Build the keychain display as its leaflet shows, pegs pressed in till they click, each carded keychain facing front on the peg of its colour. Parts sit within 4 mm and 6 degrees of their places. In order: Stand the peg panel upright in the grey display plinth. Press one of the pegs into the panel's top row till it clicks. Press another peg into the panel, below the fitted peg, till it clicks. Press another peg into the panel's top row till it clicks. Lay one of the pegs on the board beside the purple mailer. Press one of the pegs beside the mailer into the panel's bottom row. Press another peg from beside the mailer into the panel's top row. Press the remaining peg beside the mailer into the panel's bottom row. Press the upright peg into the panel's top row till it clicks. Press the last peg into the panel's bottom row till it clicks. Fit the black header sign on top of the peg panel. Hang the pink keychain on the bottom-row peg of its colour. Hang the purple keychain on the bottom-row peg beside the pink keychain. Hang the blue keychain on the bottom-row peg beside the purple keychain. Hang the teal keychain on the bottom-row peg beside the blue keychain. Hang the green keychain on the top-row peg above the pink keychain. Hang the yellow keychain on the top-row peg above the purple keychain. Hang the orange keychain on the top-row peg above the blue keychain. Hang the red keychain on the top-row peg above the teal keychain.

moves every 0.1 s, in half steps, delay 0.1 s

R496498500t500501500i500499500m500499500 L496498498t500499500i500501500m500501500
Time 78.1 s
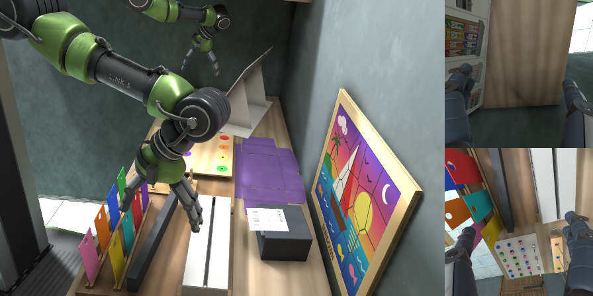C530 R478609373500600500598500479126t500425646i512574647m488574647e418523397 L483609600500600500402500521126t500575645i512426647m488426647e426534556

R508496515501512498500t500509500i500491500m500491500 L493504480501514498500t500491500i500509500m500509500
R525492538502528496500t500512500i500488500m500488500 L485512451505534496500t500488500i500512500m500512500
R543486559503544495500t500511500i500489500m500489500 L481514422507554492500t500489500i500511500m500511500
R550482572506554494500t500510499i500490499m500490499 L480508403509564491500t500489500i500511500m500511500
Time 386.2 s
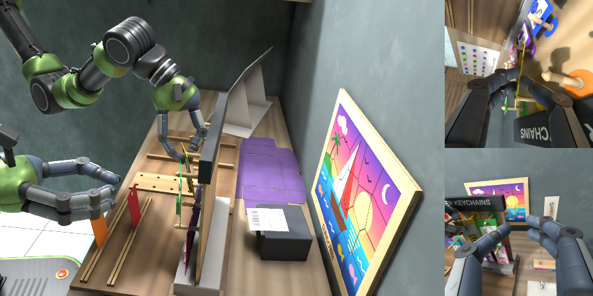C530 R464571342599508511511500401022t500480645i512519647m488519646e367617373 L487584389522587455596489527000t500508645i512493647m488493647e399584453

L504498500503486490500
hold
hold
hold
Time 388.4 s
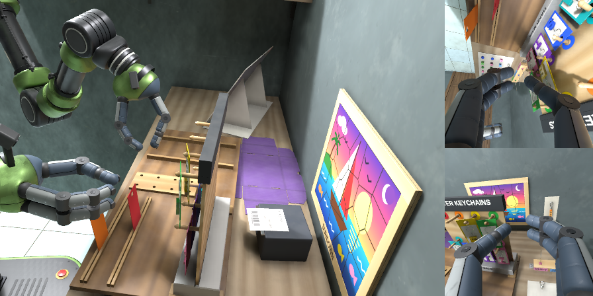C530 R464571342599508511511500401022t500480645i512519647m488519646e367617373 L467583396523586454597485521015t500517646i512484647m488485647e386598459

L386634484499542502500
L398632486499540502500
L428600491499528502500
L459556496
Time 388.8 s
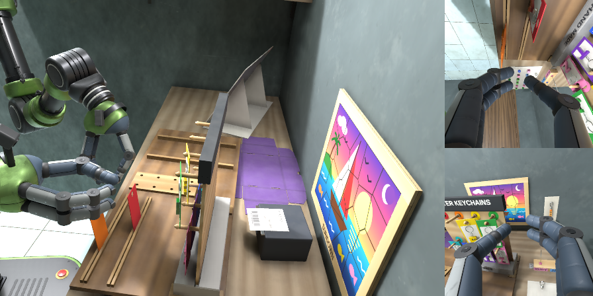C530 R464571342599508511511500401022t500480645i512519647m488519646e367617373 L446606393510586450599486495015t500517646i512484647m488485647e370609470

L484520500
hold
hold
hold
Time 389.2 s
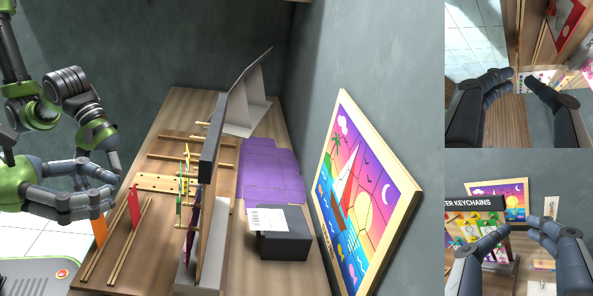C530 R464571342599508511511500401022t500480645i512519647m488519646e367617373 L441613392506586449598486488015t500517646i512484647m488485647e366612473

L499516502
L501536503499498502500
L502558501
L504566502
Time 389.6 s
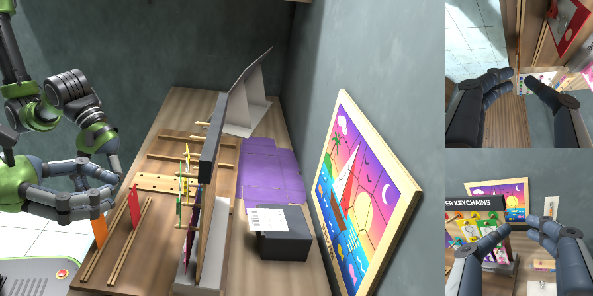C530 R464571342599508511511500401022t500480645i512519647m488519646e367617373 L441616392506586449598487489015t500517646i512484647m488485647e365612474

L504558502500498500500
L504542502
L502524501
hold
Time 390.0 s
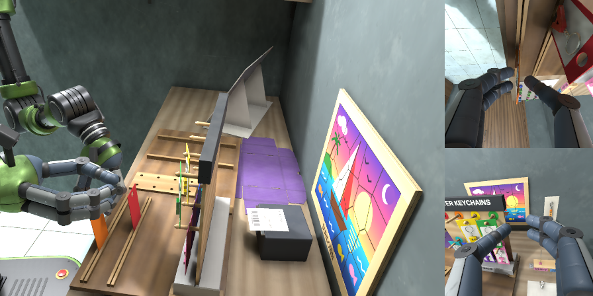C530 R464571342599508511511500401022t500480645i512519647m488519646e367617373 L442625392506586449599487490015t500517646i512484647m488485647e363613476

hold
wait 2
Lt500495500i500506500m500506500
L497500501501502498500
Lt500494500i500506500m500506500
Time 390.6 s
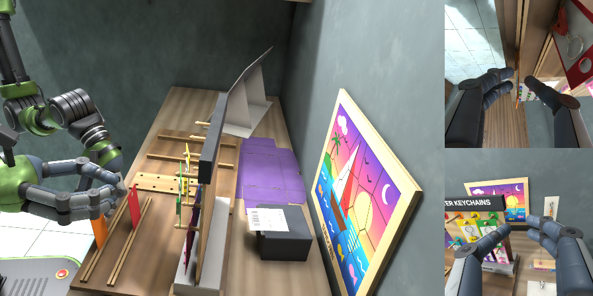C530 R464571342599508511511500401022t500480645i512519647m488519646e367617373 L442626392506586449599487490014t500516646i512485647m488485647e363614476

Lt500494500i500506500m500506500
Lt500494500i500506500m500506500
Lt500497499i500503499m500503499
L499490502t500497498i500503498m500503498
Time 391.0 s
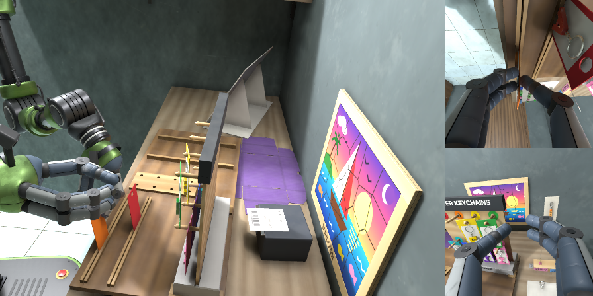C530 R464571342599508511511500401022t500480645i512519647m488519646e367617373 L442626392506586450598486489000t500509646i512492647m488493647e363614476

L501476503t500495497i500505497m500504497
L504442502500498500500m500504498
L506410501t500495498
L516380500499492502500
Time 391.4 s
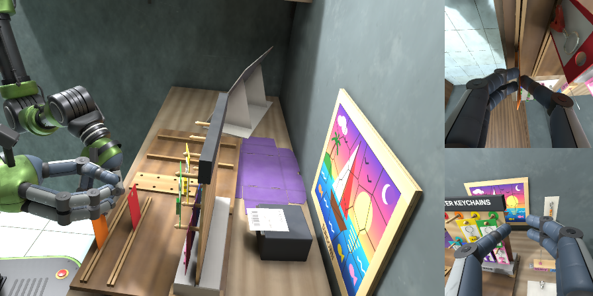C530 R464571342599508511511500401022t500480645i512519647m488519646e367617373 L442623392506586450598486489000t500508645i512493646m488494646e364613476

L529362502499488502500
L547360509497482501500
L565366523498478499500
L584390543499476497500
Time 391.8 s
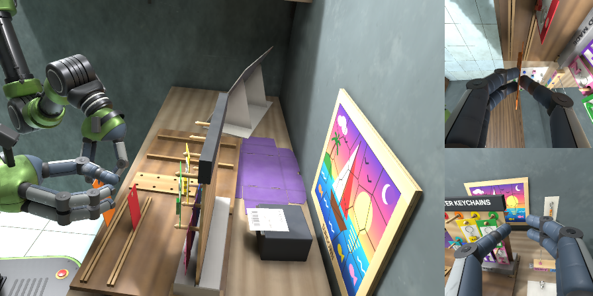C530 R464571341599508511511500401022t500480645i512519647m488519646e367617373 L446604392508586450599487494000t500508645i512493646m488493646e372608468

L602412560500474496500
L615434569503472495500
L625448567503470495500
L626466549501472494500
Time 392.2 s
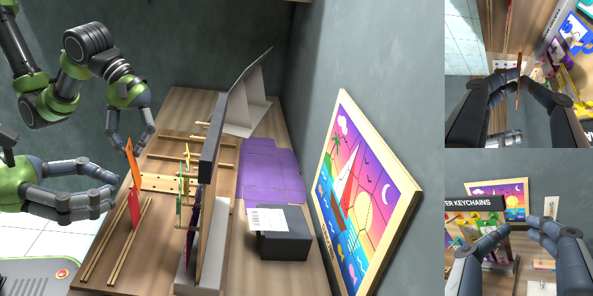C530 R464571342599508511511500401022t500480645i512519647m488519646e367617373 L462588399517586451599485508000t500508645i512493646m488493646e384601464

L618480530499478493500
L595492513
L568496505
L538496502
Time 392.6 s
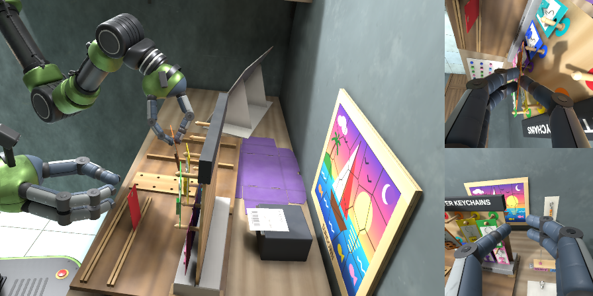C530 R464571342599508511511500401022t500480645i512519647m488519646e367617373 L481584405525585454596483520000t500508645i512493646m488493646e394595463

L515498501
hold
L497498501500498500500
hold
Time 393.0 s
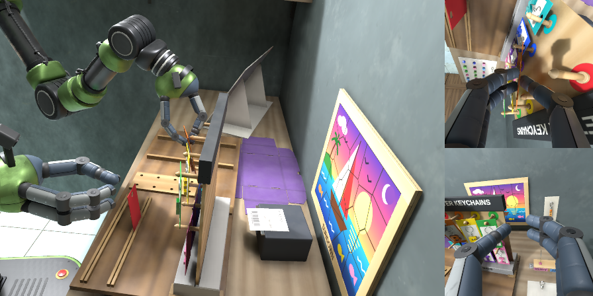C530 R464571342599508511511500401022t500480645i512519647m488519646e367617373 L486584405526585454596482521000t500508645i512493646m488493646e396593463

hold
hold
L504500502502504496500
L508500502505508496500
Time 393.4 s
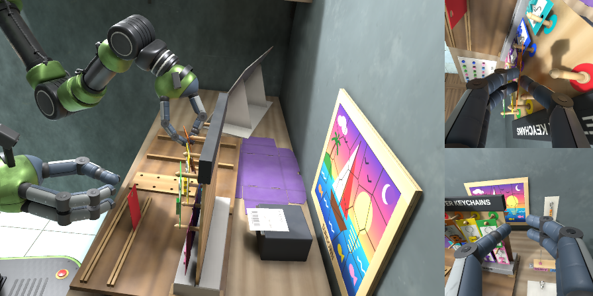C530 R464571342599508511511500401022t500480645i512519647m488519646e367617373 L486584405526585455596482522000t500508645i512493646m488493646e396592462

L512500502
L513498500
L511498501502496496500
L506496501501490494500
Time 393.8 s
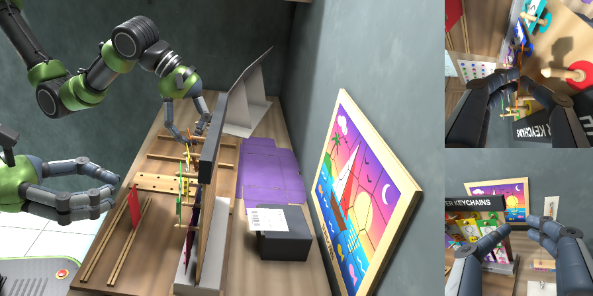C530 R464571342599508511511500401022t500480645i512519647m488519646e367617373 L489584405526586456596480518000t500508645i512493646m488493646e397592462

L504498500502486492500
L504498500503486490500
hold
hold
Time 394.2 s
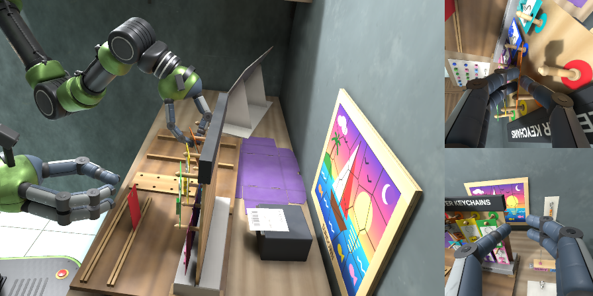C530 R464571342599508511511500401022t500480645i512519647m488519646e367617373 L490584405533585459594476525000t500508645i512493646m488493646e397592461

hold
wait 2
L495500502t500497499i500502499m500502499
L493500501t500501500i500501500m500501500
L490500501t500502500i500498500m500498500
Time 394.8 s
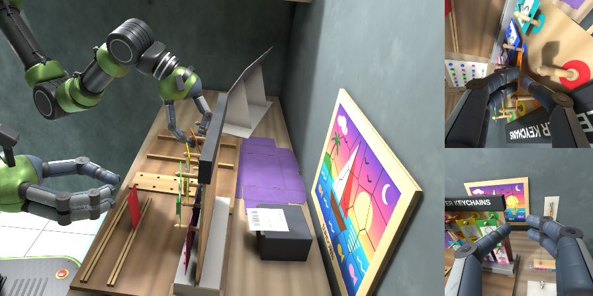C530 R464571342599508511511500401022t500480645i512519647m488519646e367617373 L490584405534585460593475526000t500508645i512493646m488493646e396592461

L491500504t500503500i500497500m500497500
L493496510t500503500i500496500m500496500
L493490517t500506500i500493500m500493500
L489480524
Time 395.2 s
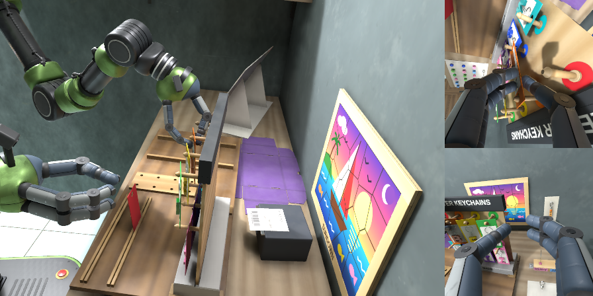C530 R464571342599508511511500401022t500480645i512519647m488519646e367617373 L489585405534585460593475526004t500511645i512490647m488491646e395593461

L486468531
L474452540
L458442543499502502500
L428466527499512506500
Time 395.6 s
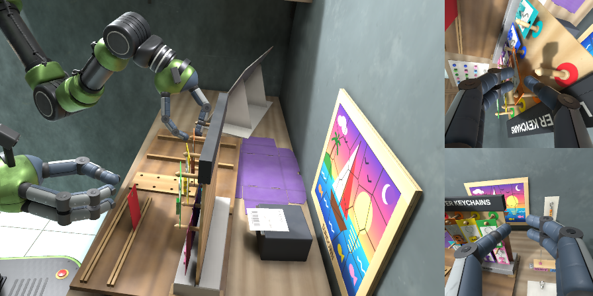C530 R464571342599508511511500401022t500480645i512519647m488519646e367617373 L488581409534585460593475526014t500516645i512485647m488485646e396593463

L403508507499522511500
L397562490499532515500
L404600485497534519500
L416626487496536520500
